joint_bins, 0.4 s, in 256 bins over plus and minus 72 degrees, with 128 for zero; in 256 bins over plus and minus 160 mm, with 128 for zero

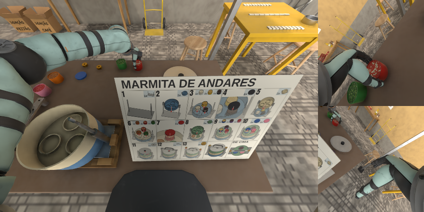R joints 71 140 -34 111 156 -79 23, 400 -411 337, -1 0 -100, 99 17 -1, 81, tips 13 -10 103, 18 89 104, 3 90 105. L joints 106 43 -95 63 93 -52 57, 739 124 35, 0 0 -100, -98 18 0, 65, tips 13 -1 104, 17 -78 105, 3 -78 105. Torso joints 128. Base. Head 0 43. Camera 221 -1 434, 50 0 -86, 0 -100 0

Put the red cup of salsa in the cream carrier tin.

128 128 128 128 128 128 128 255 128 128 128 128 128 128 128 128 128 127 127 128 127 127 129 128 204 128 128 128 128 128 128 128 128 128 128 128 128 128 128 128
